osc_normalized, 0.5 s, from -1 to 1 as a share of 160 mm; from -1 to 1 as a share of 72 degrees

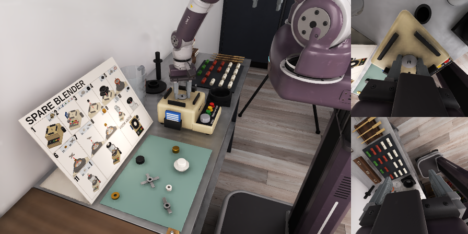R 209 -475 370, 0 -1 -100, -97 25 0, 94. L 444 -39 113, 0 0 -100, -87 -49 0, 38. Base. Camera 156 784 632, 29 -76 -58, -93 -35 -1

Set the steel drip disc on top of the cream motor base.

[0.000, 0.000, 0.000, 0.000, 0.000, 0.000, -1.00, 0.002, -0.002, 0.001, 0.000, 0.000, 0.000, -0.13, 0.000, 0.000, 0.000]
